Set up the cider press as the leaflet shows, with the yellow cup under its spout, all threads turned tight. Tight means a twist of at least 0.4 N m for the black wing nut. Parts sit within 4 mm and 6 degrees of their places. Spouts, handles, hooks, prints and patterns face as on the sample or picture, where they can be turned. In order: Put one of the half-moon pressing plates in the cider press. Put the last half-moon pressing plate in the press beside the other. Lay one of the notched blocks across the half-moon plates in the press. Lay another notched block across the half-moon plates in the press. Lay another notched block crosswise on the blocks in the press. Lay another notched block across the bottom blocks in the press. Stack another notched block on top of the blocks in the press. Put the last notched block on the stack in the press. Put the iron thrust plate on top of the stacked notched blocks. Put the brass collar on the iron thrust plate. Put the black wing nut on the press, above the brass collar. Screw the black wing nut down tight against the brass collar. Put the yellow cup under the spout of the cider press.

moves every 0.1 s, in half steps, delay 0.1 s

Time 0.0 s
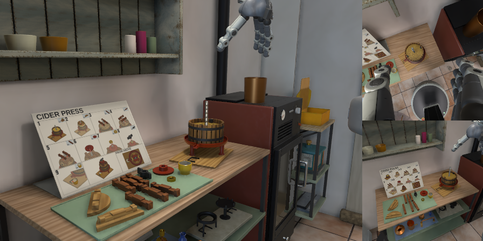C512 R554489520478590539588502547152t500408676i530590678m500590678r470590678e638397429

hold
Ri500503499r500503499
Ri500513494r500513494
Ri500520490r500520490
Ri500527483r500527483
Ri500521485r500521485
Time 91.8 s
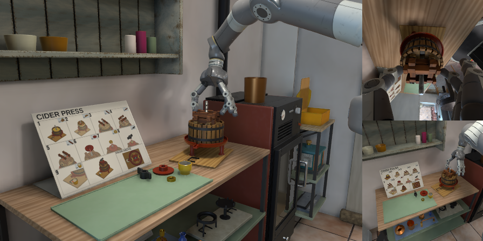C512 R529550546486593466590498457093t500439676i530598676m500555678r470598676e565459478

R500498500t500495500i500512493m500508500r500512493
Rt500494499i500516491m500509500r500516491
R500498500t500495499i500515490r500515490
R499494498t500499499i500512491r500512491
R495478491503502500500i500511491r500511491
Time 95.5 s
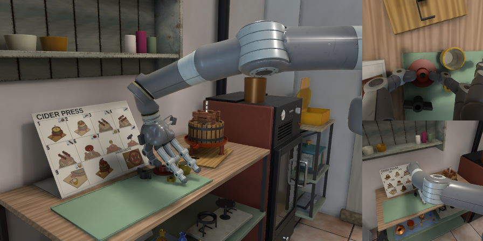C512 R486590488520597516572497431026t500474657i530624657m500523660r470624658e543495414

Rt500507497i500493506m500486493r500491508
Rt500508497i500492506m500486494r500491507
R500492500i500492506r500492506
R500484500i500492506r500493505
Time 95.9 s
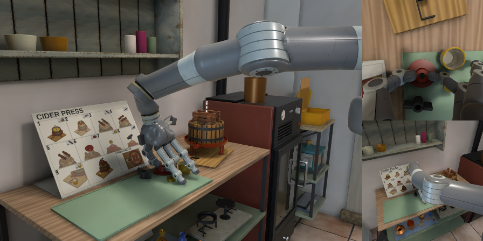C512 R486590488520597516572497431023t500474657i530615665m500521659r470615665e543495414

R500470503i500492505
R501460502i500492505r500498501
R500454500e502482490
R500456500i500493504
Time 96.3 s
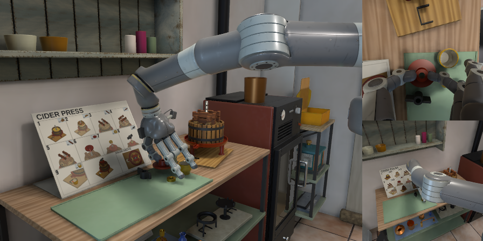C512 R486584488520597516572497431023t500474657i530605671m500521660r470605672e543492413

R499472498
hold
hold
Ri500498501
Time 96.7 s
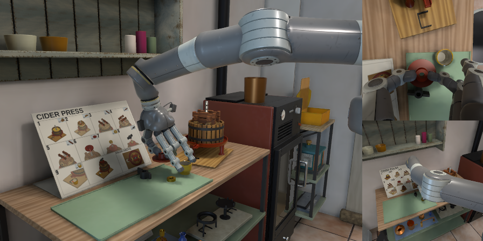C512 R486579488520597516572497431023t500474657i530600674m500521660r470603674e543489412

R504494502
R512474514500496500500
R519452528500494500500
R529434543500492500500
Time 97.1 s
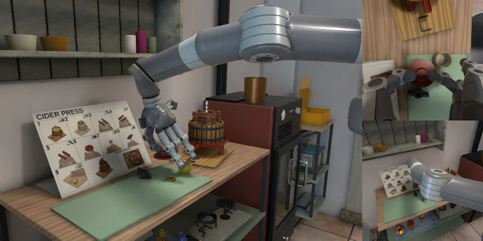C512 R487576490520597517573497432023t500474657i530598675m500521660r470603674e543488412

R538426554500490500500
R544424560498490501500
R546426560498490501500
R548430562500492500500
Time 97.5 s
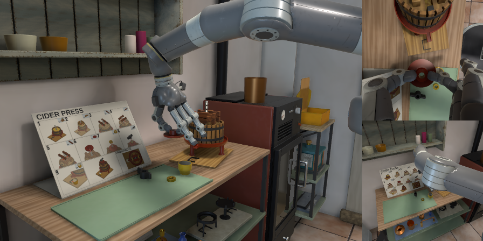C512 R496560502518597517578497438023t500474657i530598675m500521660r470603674e544476414

R547434565500492500500
R550436568500490500500
R551440569500490500500
R554444569502490499500
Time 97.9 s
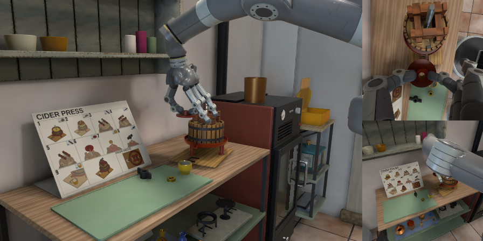C512 R507546517516597518583497444023t500474657i530598675m500521660r470603674e547464420

R554448569502490499500
R557456570502490499500
R559466568503488500500
R550486555503486500500e507488523
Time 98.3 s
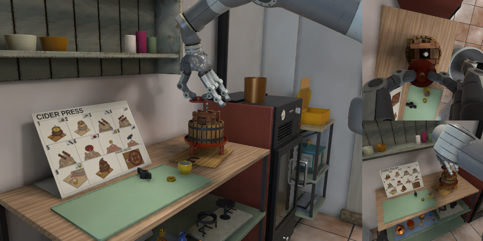C512 R519536532515597520587497451023t500474657i530598675m500521660r470603674e550456429

R535502538502488499500e503498516
R518506518502494499500
R505500506
hold
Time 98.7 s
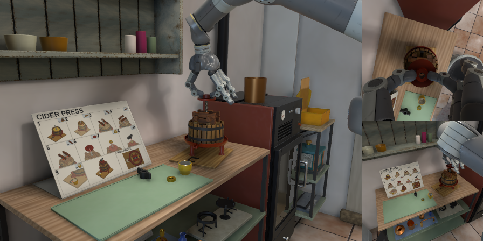C512 R526536540514597522590497457023t500474657i530598675m500521660r470603674e551454433

hold
R500502500
R502508499
R502510499
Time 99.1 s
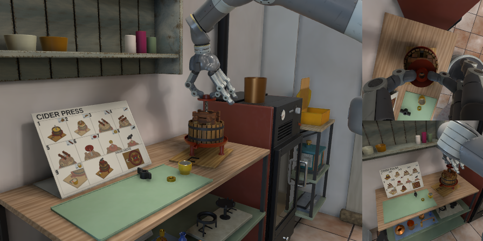C512 R526536540514596522590497457023t500474657i530598675m500521660r470603674e551454433

R500510500
R500510500
R500510500
R500512500
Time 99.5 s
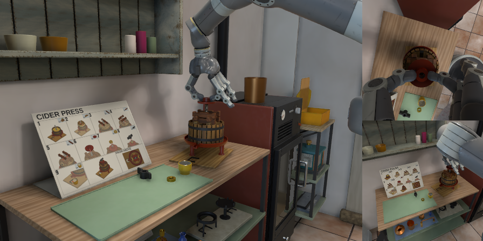C512 R526539540514596522590497457023t500474657i530598675m500521660r470603674e550455433

R500516500
R500520500
R500524500
R500524500
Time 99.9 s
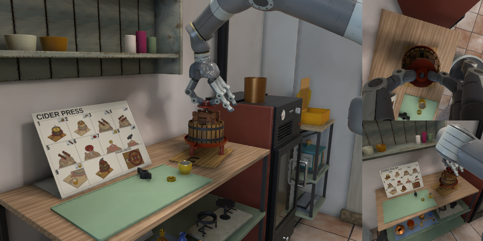C512 R526545540514596522590497457023t500474657i530598675m500521660r470603674e549458434

R502522499
R502512499
hold
R500500500
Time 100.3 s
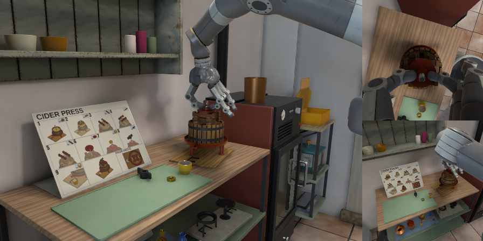C512 R526548540514596522590497457023t500474657i530598675m500521660r470602674e549459434

hold
R500502500t500506498i500499500m500490496r500504497
Rt500502499m500496499r500502499
R500500500t500499500i500501500m500501500r500501500
Rt500498500i500501500m500502500
Rt500497500m500503500
Rt500495500m500504499r500499500
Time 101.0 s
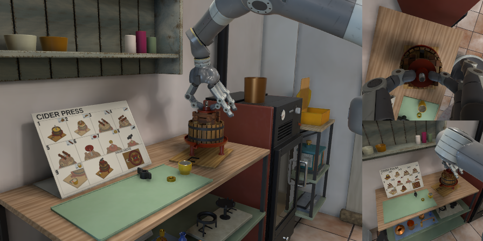C512 R526548540514596522590497457027t500472657i530599675m500523660r470602674e549459434

Rt500494501i500512492m500507500r500511493
Rt500494501i500519488m500505500r500514491
Rt500495502i500520487r500513491
Ri500514489r500508494
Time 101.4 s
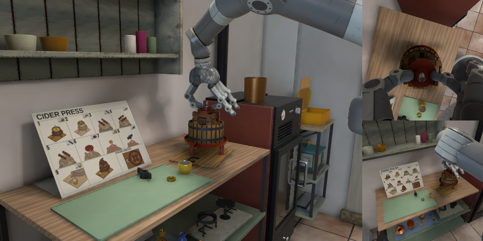C512 R526548540514596522590497457038t500468657i530613667m500529660r470613667e549459434

Rt500497501i500508493
Rt500497501r500505496
R500500500i500503497r500505495
Ri500503497r500505495
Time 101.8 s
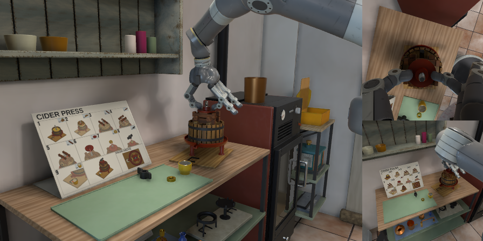C512 R526548540514596522590497457040t500466657i530620661m500529660r470619662e549459434

Rt500499501i500505496r500505496
R500500500t500500501i500505496r500503497
R499496498i500505496r500503497
R494484490498496501500t500501501i500504496r500505496
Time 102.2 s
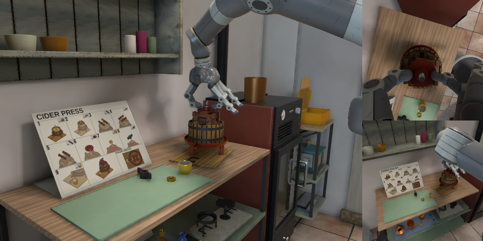C512 R526547539514596522590497457041t500465658i530622660m500529660r470619662e549459433

R485476476498490501500t500502500i500502498m500499500r500507494
R471490451497482500500t500503499
R454514428496474501500t500503499m500498500
R449530419496472501500t500505498i500500499m500494498r500499501
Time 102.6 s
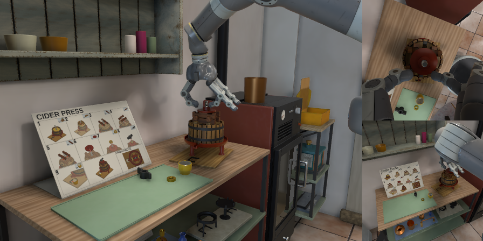C512 R521545532511597522594497467038t500467658i530622660m500528660r470624658e550455429

R453538417497474500500t500502499i500503497m500498499r500500499
R457542419497476500500t500501501i500505496m500501501
R459546419497478500500t500500501i500503497r500503498
R461546420499478498500i500504496r500503497
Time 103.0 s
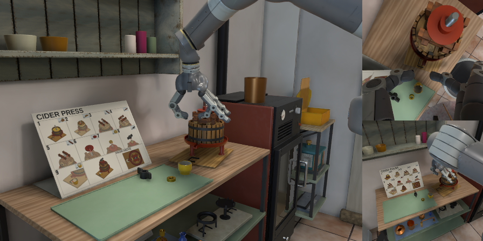C512 R510554513506598521599497486034t500469658i530622659m500526660r470620661e551455418

R462550419499478498500i500502498m500501500r500504496
R464552418500480500500r500502498
R465554419500480500500
R468554419500480500500e502524453
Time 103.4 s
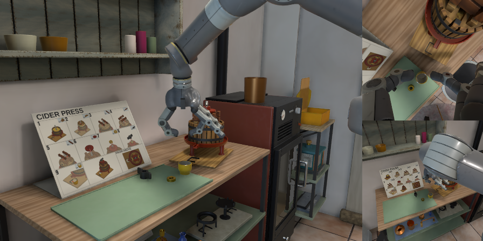C512 R502565495504598522600496502035t500469658i530625657m500528660r470624657e551458407

R472556421500480500500e502526453
R475554421498478501500e505522459
R477552427498478501500e505518466
R483544443500482500500
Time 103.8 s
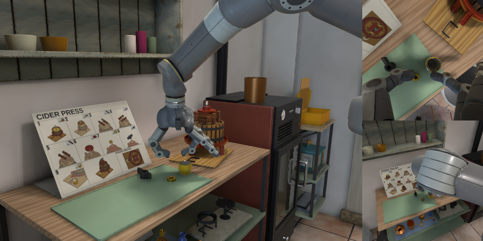C512 R495577478500598522598496519035t500469658i530625657m500528660r470625657e552463397

R488532458499486498500
R495518478497492500500
R498504494
hold
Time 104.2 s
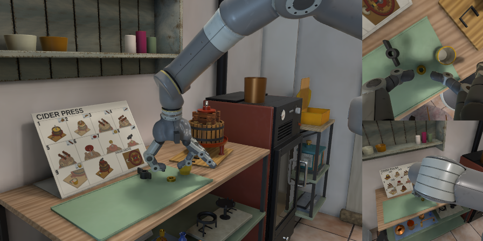C512 R493583470499598521596495527035t500469658i530625657m500528660r470625657e552466393

R502500499500500500500
R500502500
R500516500
R500532500t500505500m500496500
